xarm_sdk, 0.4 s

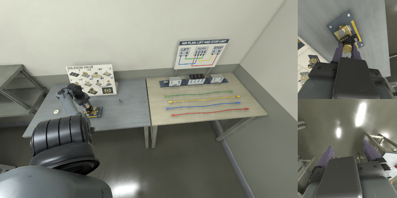R 330 -457 262, 0 0 -100, 0 -100 0, 94. L -60 777 114, 0 0 -100, -84 -54 0, 30. Base. Head 66 52. Camera 191 69 898, 25 57 -78, 91 -41 0
right.set_servo_cartesian([329.7, -456.7, 262.0, 180.0, 0.0, 0.0])
right.set_gripper_position(850)
left.set_servo_cartesian([-60.3, 777.3, 113.7, -179.9, 0.2, -57.4])
left.set_gripper_position(269)
base.move(0.0, 0.0, 0.0)
head.move(66.0, 51.7)

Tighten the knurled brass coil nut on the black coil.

right.set_servo_cartesian([329.8, -456.8, 262.1, 180.0, 0.0, 0.0])
left.set_servo_cartesian([-60.1, 777.4, 113.7, -179.9, 0.1, -64.3])
left.set_gripper_position(177)
